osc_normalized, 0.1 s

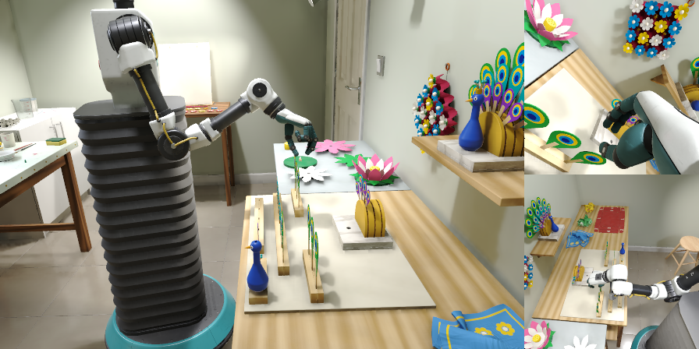R 481 -331 985, 5 -27 -96, 97 -21 11, 20, tips 14 30 125, 24 64 126, 6 64 125, -10 40 66, -21 39 59. Base. Camera 128 -1397 1332, 19 92 -35, 97 -22 -4

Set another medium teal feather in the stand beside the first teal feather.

[-0.121, 0.010, -0.053, 0.067, -0.015, 0.007, 0.59, 0.000, 0.000, 0.000, 0.000, 0.000, 0.000, 0.000, 0.000, 0.000, 0.000, 0.000, 0.000, 0.000, 0.000, 0.000, 0.000, 0.000, 0.000]
